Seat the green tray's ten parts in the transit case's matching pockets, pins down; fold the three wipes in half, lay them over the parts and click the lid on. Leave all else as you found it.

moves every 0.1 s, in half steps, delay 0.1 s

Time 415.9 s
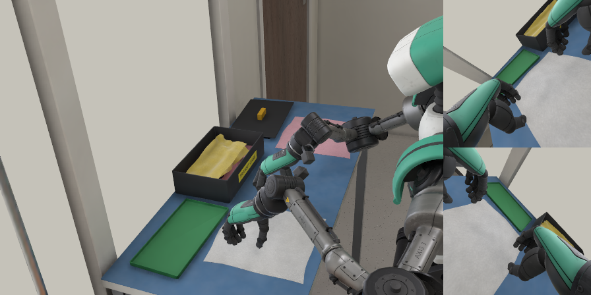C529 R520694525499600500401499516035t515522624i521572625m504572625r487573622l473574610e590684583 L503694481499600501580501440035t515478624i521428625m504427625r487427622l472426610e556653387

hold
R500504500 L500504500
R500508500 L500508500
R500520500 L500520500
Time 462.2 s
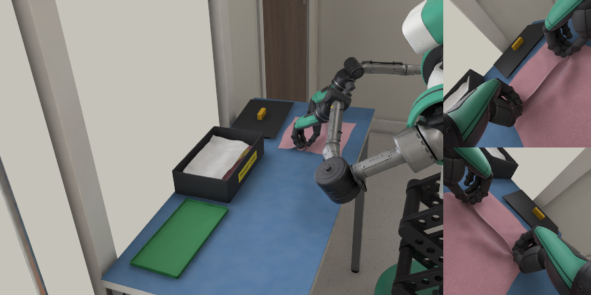C529 R574709659498600501401498514000t517549618i521559624m504558623r488559622l472561609e681674673 L556709617498600502579502438000t516456620i520442624m504442624r488442622l472441609e561681519

R499506502t499494503i500497500m500501501r500498500 Lt499504502i500501500m500500501r500502500l500502500
R500504500t499493503i500498500m500501501r500498500l500498500 L498504499t499504502r500502500l500502500
R500504500t499491503i500499500m500501501 Ll500502500
Rt500493503i500500501 Lt500504501i501499501
Rt500495502i500501501m500501501 Lr500501500
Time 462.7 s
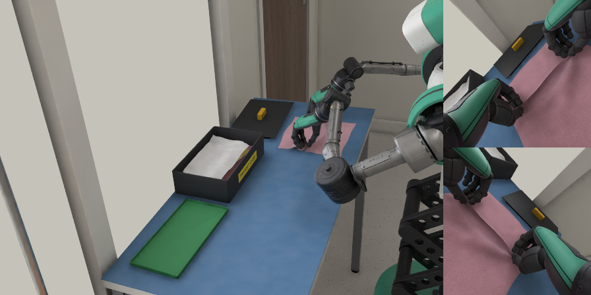C529 R573709659498600500401498514001t515542621i521557624m504559624r488556622l472558609e681675673 L556709617498600502579503438001t516459623i520443624m504443624r488446622l472443610e561681519

Rt500496502 Lt500505502
Rr500499500l500499500
Lt499504501l500501500
Rl500498500 Lr500501500
R500502500 L500502500t499504501
R500500500r500499500 L500500500497500500500
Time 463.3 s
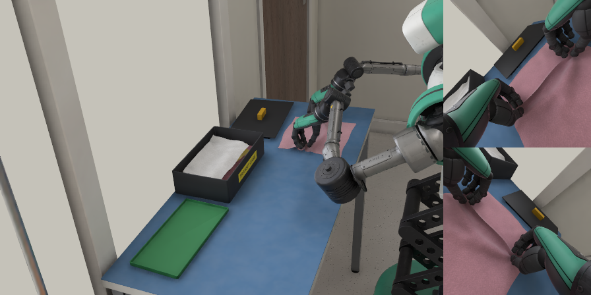C529 R573709659498600501401498514004t515539623i521557625m504559625r488555622l472557609e680675673 L556709617498600502579502438003t516461623i521443625m504442625r488447622l472445610e561681519

R502498501 L500498500
R502496501 L500496500
hold
Rm500499500 Lt500503500i500497500m500498500r500493500l500496500
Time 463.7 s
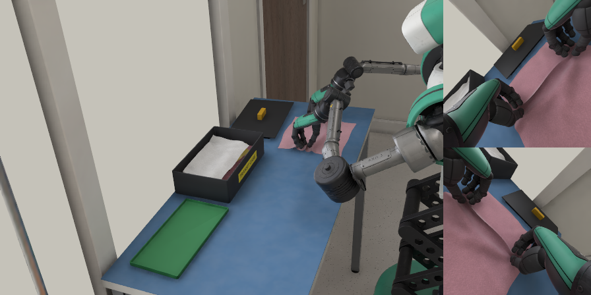C529 R573708660498600500401498514007t515537624i521558625m504560625r488554622l472556609e680674674 L556709617498600500579502438006t515463624i521442625m504442625r488447622l472445609e561681519

Lt500505500i500495500m500496500r500490500l500492500
Lr500492500
Lr500495500l501494500
hold
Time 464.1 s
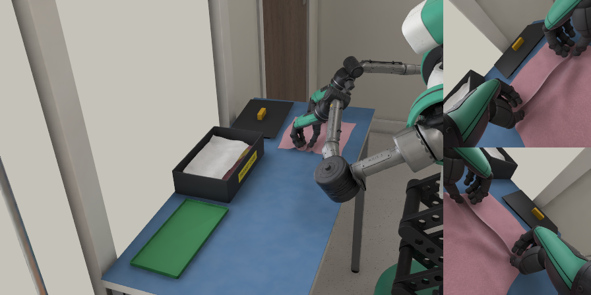C529 R573708660498600500401498514007t515536624i521558625m504559625r488554622l472556609e680674674 L556708617498600501579502438014t515468624i521438625m504439625r488439622l472438609e561681519

Rt500499500 Lt500504500i500497500m500496500r500496500l500495500
R503498500t500496500i500504500m500503500r500505500l500505500 L502498497t500509500i500492500m500491500r500491500l500492500
R507498498t500491500i500509500m500509500r500507499l500509500 L505498496r500492500l500492500
R507498498t500488500i500512500m500511500r500512500l500513500 L506498495
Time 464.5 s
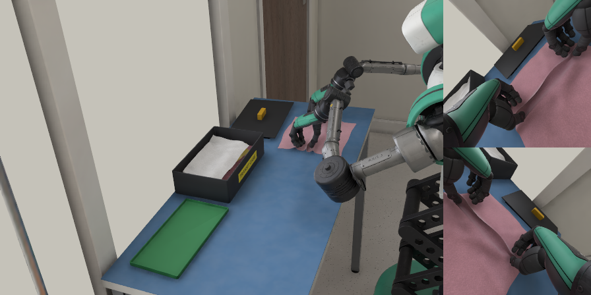C529 R573708660498600500401498514009t515535624i521559625m504559625r488555622l472556609e681674674 L556708617498600501579502438022t515472624i521435625m504434625r488434622l472432610e561681519

R507498498m500509500r500514500 L506498495
R508496499r500510500l501509500 L506498495
R508496499r500506500 L505498496
R507498498r500502500 L505498496
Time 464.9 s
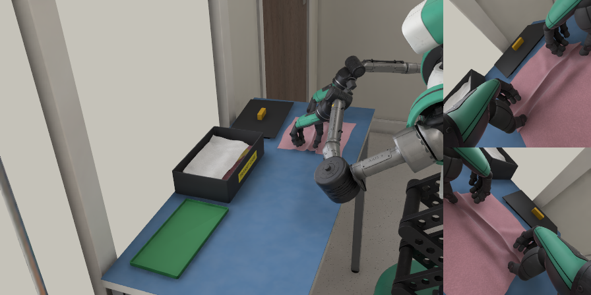C529 R575707659498600500401498514032t515524624i521570625m504570625r488570622l472570609e682673674 L557708616498600501579502438033t515477624i521430625m504429625r488428622l473427610e561681519

R507498498 L505498496503500500500
R504502498 L504502498
R503504500 L503504500500500500500
R500504500
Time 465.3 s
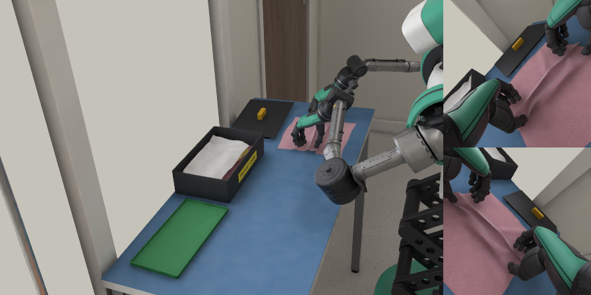C529 R576707659498600500401498514033t515523624i521571625m504571625r488571622l473573609e683672674 L558708615498600502579503439033t515477624i521430625m504429625r488428622l473427610e561682518

L500500500
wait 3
R500500500
R500502500 L500502500
R500504500 L501504498
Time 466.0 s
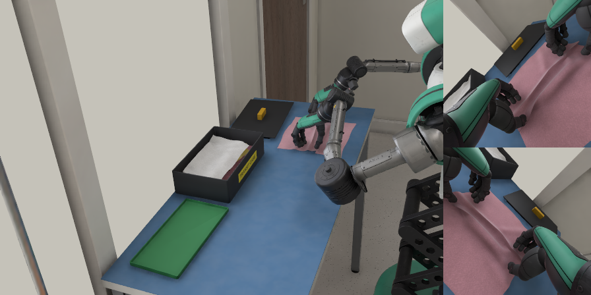C529 R576708659498600500401498514033t515523624i521571625m504571625r488571622l473573609e683672674 L558708615498600501579502439033t515477624i521430625m504429625r488428622l473427610e561682518

L501504498
R500502500 L500504500
R500504500
Lt500501501
Rt500500501
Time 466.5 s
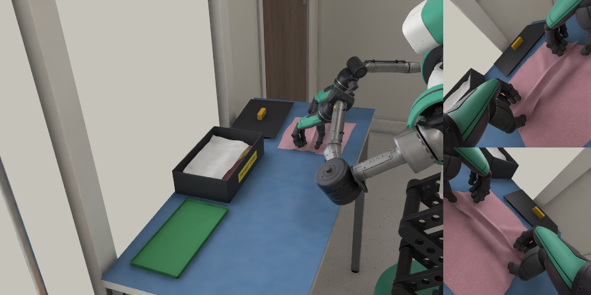C529 R576708659498600500401498514033t515523624i521571625m504571625r488571622l473573609e683672674 L558708615498600501579502439032t515477624i521430625m504429625r488428622l473427610e561682518

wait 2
Rt500501500m500499500r500499500 Lt500499500r500501500
R499504502t500506500i500496500m500496500r500495500l500496500 Lt500495500i500504500m500504500r500505500l500504500
R496504502 L496504502
R494504501i500496500m500496500r500495500l500495500 L495504504t500495500i500504500m500504500r500505500l500505500
R493504502t500502499i500496500m500495500r500495500l500495500 L492504504t500494499i500504500m500504500r500505500l500505500
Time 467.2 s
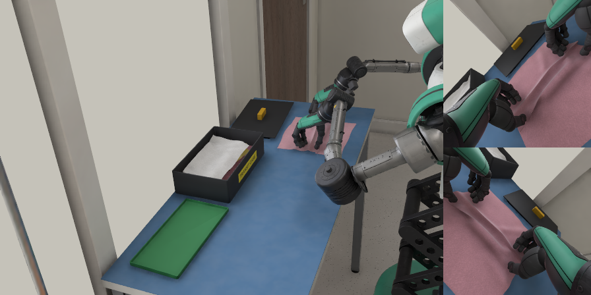C529 R576708659499600500401498514029t515524625i521568625m504568625r488568622l473570609e683672674 L558708615498600501579502438028t515475625i521432625m504432625r488432622l472430610e561682518

R492502504i500496500 L492504504t500498499i500504500m500504500
R490502503t500506499i500499500m500501500r500496500l500496500 L492502504t501496499i499500500m500499500r500504500l500504500
R492502501t501518496i500495498m500499499 L492502504t501487497i499503499m500501499
R494502501t502529491i500490496m500496498 L493502502t502476493i499508497m500503498
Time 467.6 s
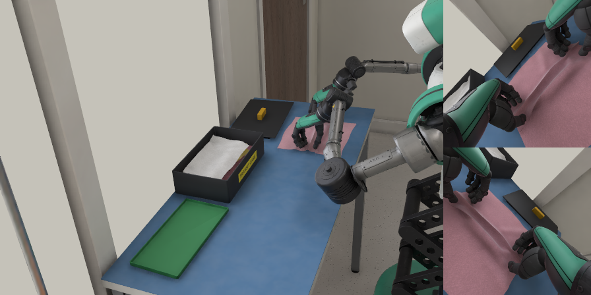C529 R575708659499600500401499514024t515525625i521564625m504564625r488563622l473565609e682673674 L557708616498600501579502438024t515475624i521436625m504436625r488437622l472435610e561682519

R493502502t503531488i499487495m500493497l500499500 L495502504t503469488i500514495m500507497
R494500501t502517492i499491497r500499500l500498500 L495500504t499506502i501499501m500501501r500498500l500499500
R497500500t501509497i499494499m500497500r500498500 Lt499508504m500497502r500501500l500501500
R500502500t501505498i500495499l500498500 Lt500501501i500502500m500499501r500503500l500503500
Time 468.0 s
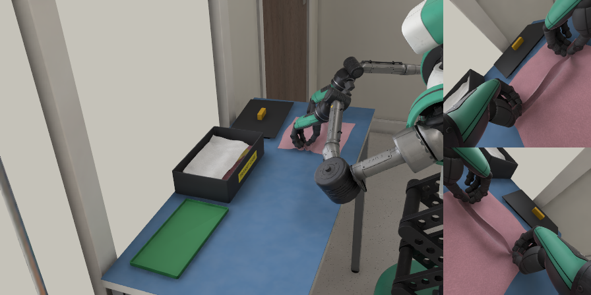C529 R573709660498600500401498514000t516546619i520559623m504560623r488561622l472563609e681674674 L556709617498600501579502439000t516455619i521442623m504440623r488438622l472436610e561682519

Rt501503499i500495499r500497500l500498500 L500502500t500507502i500498501m500500501r500499500l500499500
Rt501500501i500496500l500497500 L500502500
R500500500t500499501i500497500m500500501r500498500 L500498500
Rm500499500
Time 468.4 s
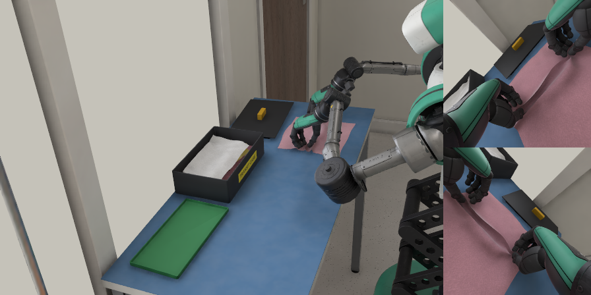C529 R573709660498600501401498514000t516545620i520559624m504559624r488558622l472560609e681674673 L556709617498600501579502439010t515464623i521440625m504438625r488438622l472436610e561682519

Rt500502500i500496499r500498500l500498500 Lt500504501
Rm500498500 Lt500503501
Lt500503501
Rt500501500i500497499r500499500
Rt500499500i500498499m500499500r500499500l500499500 Lt500503501
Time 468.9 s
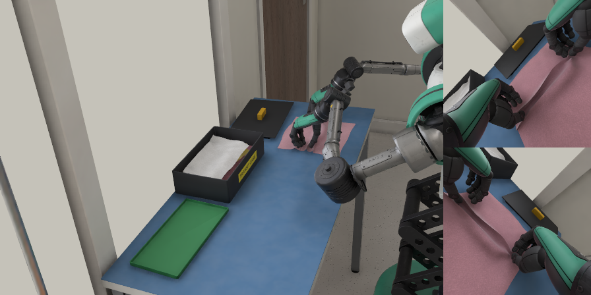C529 R573709660498600500401498514000t516544622i521558625m504558624r488556622l472557609e681674673 L556709617498600501579502439016t515468624i521438625m504438625r488437622l472435610e561681519

Rt500498501i500499500
Rt500497501m500501500r500499500
Rt500496501i500500501 Lt499504501i500499500m500499500r500499500l500499500
R500500500t500496501i500502500m500502500r500501500l500502500 L501498498t499508500i500496500m500496500r500496500l500496500
R500498500t499492502i500505501m500505501r500507500l500507500 L501496498
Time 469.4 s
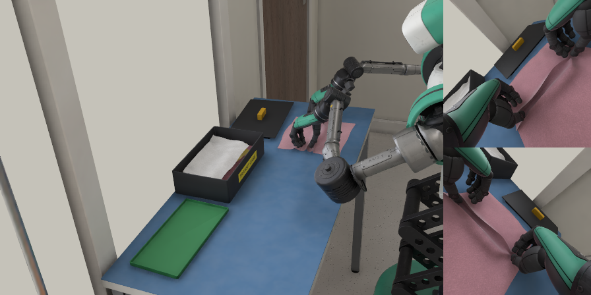C529 R573709660498600500401498514003t516540623i521557625m504558624r488554622l472556609e681674673 L556708617498600501579502439017t515469625i521437625m504437625r488436622l472435610e561681519

R500494500t499489501i500508500m500507501l499511500 L500492500t500507500
R500490500t499488501i500508501m500507501r500508500l500509500 L499488502t501500500
R500486500m500504500r500507500l501506500 L500486500t501497500
R501484498i500502500 L500486500
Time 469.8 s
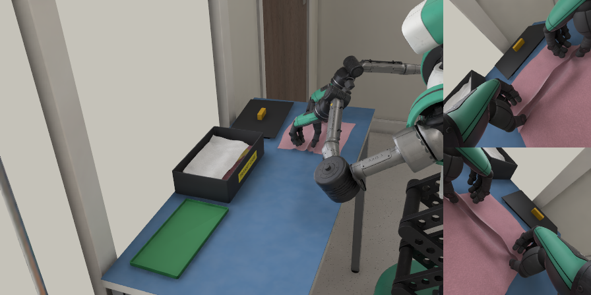C529 R573707660498600500401498514022t515529624i521566625m504566625r488563622l472567609e680674674 L556707617498600501579502439027t515476625i521434625m504434625r487433622l472432610e561681519

R501488498r500503500 L500490500
L500494500
hold
hold
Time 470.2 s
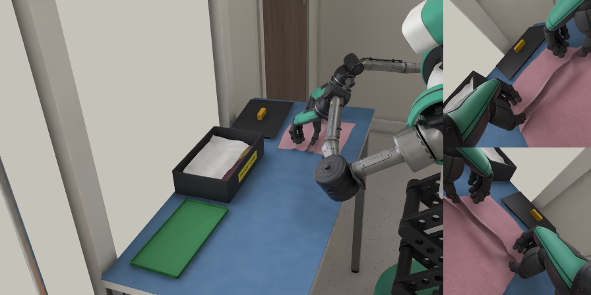C529 R573706660498600500401498514025t515527624i521566625m504566625r488567622l473568609e680673674 L556705617498600501579502439024t515473625i521434625m504434625r487433622l472431610e561680520

R500498500t500499500i500502500m500502500r500502500l500502500 L503498500i500499500m500499500l500499500
R501496498500500503500t500493500i500507500m500507500r500508500l500508500 L504498498502500501500t500506500i500494500m500493500r500494500l500493500
R502496497500502503500t500488500i500512500m500513500r500511500l500512500 L504498498503498502500t500512500i500488500m500488500r500490500l500488500
R502496497500502503500t501484500i500516500m500515500r500512500l500516500 L504498498502498504500t500516500i500484500m500486500r500489500l500484500
R501496498500502503500t501482500i500517500m500516500r500514500l500517499 L504496498t500518500i500482500m500484500r500487500l500484499
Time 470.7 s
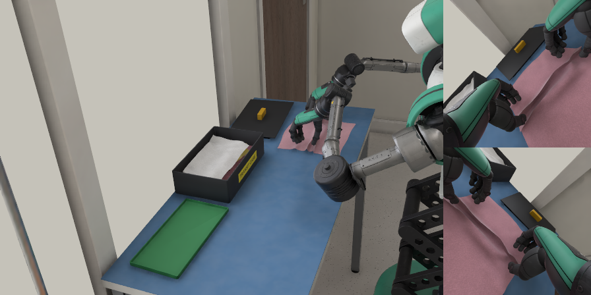C529 R574705659497600500401497514037t514521624i521573625m504573625r488574622l473576610e681673674 L556705617497600502579504439035t515478625i521428625m504428625r487428622l472425610e561681519

R501496498500500503500t500482500i500518500m500518500r500516500l500516496 L503496500502498501500t500518500i500482500m500482500r500484501l500485497
R502496497500500503500t500484500i500515500m500516500r500516500l500512496 L503498500503498502500t500517500i500487500m500483500r500484500l500487495
R501496496500502503500r500513500l500508497 Li500490500r500485499
Lr500491499
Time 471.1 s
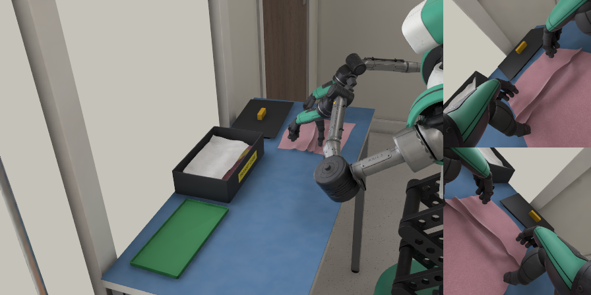C529 R574704659495600501401495515081t515499624i521595626m504595625r487592622l473596606e682673674 L557704617495600504580506440080t515501625i521406626m504406626r487409623l472405607e561681519

L501500498m500498500
L501502498
R501500498
R501502498
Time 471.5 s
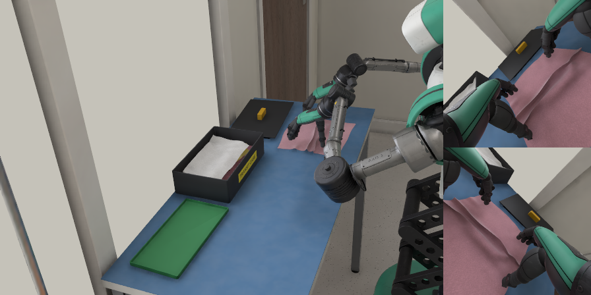C529 R574704659494600501401494516090t515494624i521599625m504599625r487600622l472600605e682673674 L557705617495600504580506440090t515506625i521401626m504401626r487400622l472404606e561681519

L500502500
R500502500
L503502500
R501502498
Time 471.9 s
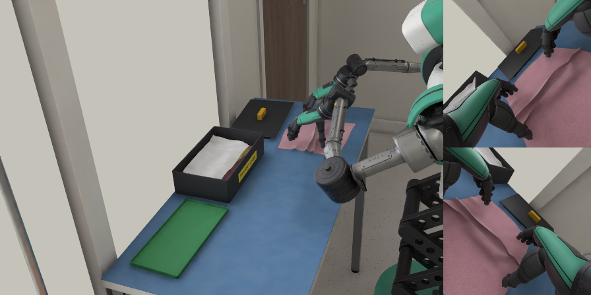C529 R574705658494600501401494516090t515494624i521599625m504599625r487600622l472600605e682673674 L557705617495600504580506440090t515506625i521401626m504401626r487400622l472403606e561681519

hold
R500502497 L500502500
hold
R500502500 L501502498
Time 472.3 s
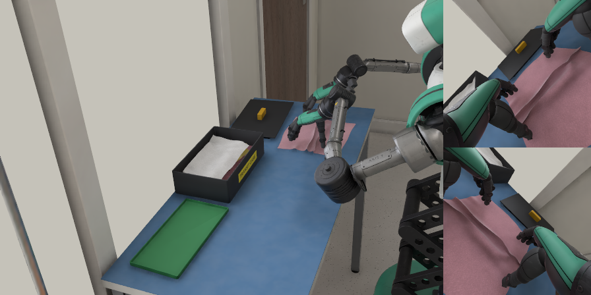C529 R574705658494600501401494516090t515494624i521599625m504599625r487600622l472600605e682673674 L557705617495600504580506440090t515506625i521401626m504401626r487400622l472403606e561681519

hold
hold
L500500500
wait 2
R501502498 L502502501
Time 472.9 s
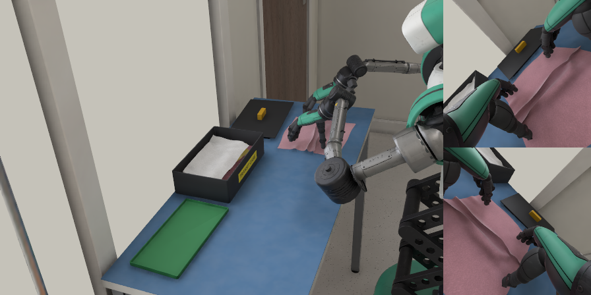C529 R574705658494600501401494516090t515494624i521599625m504599625r487600622l472600605e682673674 L557706616495600504580506440090t515506625i521401626m504401626r487400622l472403606e561682519

R501504498502500501500 L502504501
R500506497 L500506500
R498506499 L500506500
R500506500 L500506500l500498499
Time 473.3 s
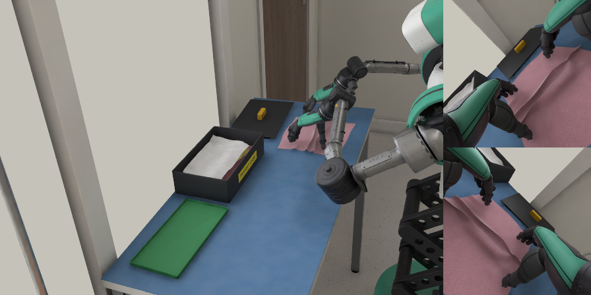C529 R574707658494600502401494516090t515494624i521599625m504599625r487600622l472600605e683673673 L558707617495600504580506440090t515506625i521401626m504401626r487400622l472403606e562682519

R501506498 L500506500
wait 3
R500500500 L500500500
Lt500500499
R500502500 L500502500
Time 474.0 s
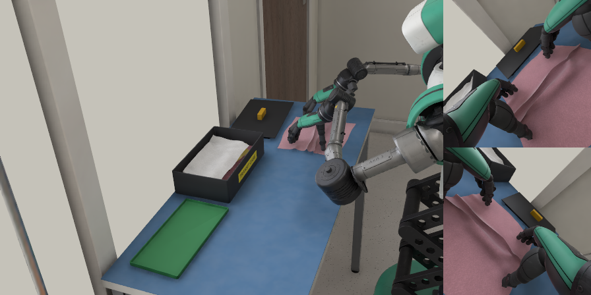C529 R574708658494600502401494516090t515494624i521599625m504599625r487600622l472600605e683674673 L557708617495600504580506440090t515506625i521401626m504401626r487400622l472402606e562682519

hold
R500504500 L500504500
hold
Lt500499500
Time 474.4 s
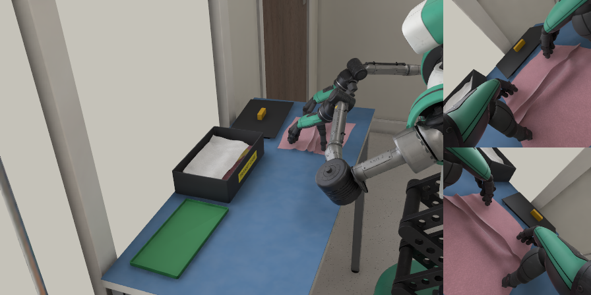C529 R574708658494600502401494516090t515494624i521599625m504599625r487600622l472600605e683674673 L558708617495600504580506440091t515506624i521401626m504401626r487400622l472402606e562682519

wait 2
R503502500 L503502500t500499501
R507502498 L507502498
R508502496 L511502496
R511504496 L513504493
